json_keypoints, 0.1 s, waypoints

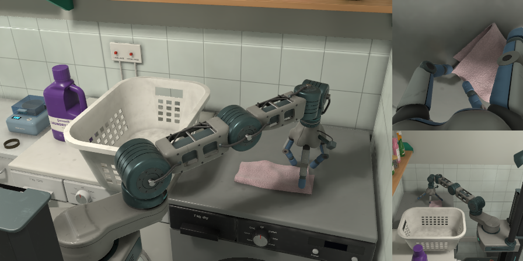R 610 -468 34, 10 2 -100, -4 100 1, 39, tips 0 -29 158, 124 0 138, 0 29 158, -124 0 138. Camera -529 -493 811, 81 28 -51, 31 -95 -3
{"arm": {"points": [598.0, -470.4, 153.7, 610.7, -498.0, 33.8, 608.5, -438.7, 34.6], "thumb": [0.0, -29.0, 157.8], "index": [124.3, 0.0, 137.9], "middle": [0.0, 29.3, 157.7], "ring": [-124.3, 0.0, 137.9]}}

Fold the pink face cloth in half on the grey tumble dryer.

{"arm": {"points": [599.6, -468.7, 143.9, 612.4, -496.3, 24.1, 610.1, -437.0, 24.9], "thumb": [0.0, -28.6, 157.8], "index": [124.3, 0.0, 138.2], "middle": [0.0, 29.6, 158.1], "ring": [-124.2, 0.0, 138.1]}}
